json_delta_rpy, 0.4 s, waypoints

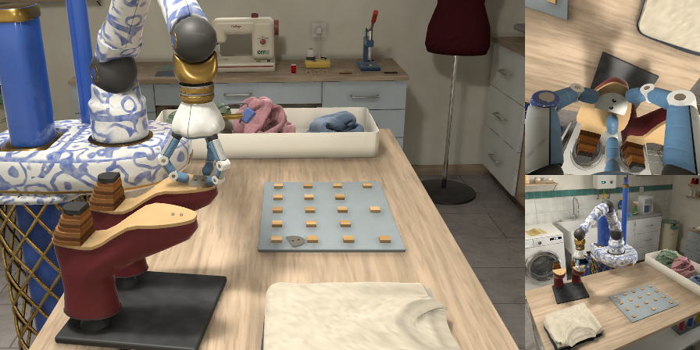R 318 -437 235, -1 0 -100, -26 -97 1, 42, tips 0 -29 132, 25 14 132, -25 14 132. Base. Camera 463 -1462 637, -3 93 -36, 100 3 -2

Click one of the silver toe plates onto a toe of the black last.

{"arm": {"position": {"x": 0.1, "y": -2.0, "z": 8.0}, "rotation": {"roll": 1.0, "pitch": -0.5, "yaw": 0.0}, "grip": 0.11, "thumb": {"thumb_x": 0.0, "thumb_y": 14.0, "thumb_z": 0.8}, "index": {"index_x": -12.6, "index_y": -7.1, "index_z": 0.1}, "middle": {"middle_x": 11.9, "middle_y": -7.1, "middle_z": 0.1}}, "base": {"forward": 0.3, "left": 0.0, "turn_left": 0.0}}
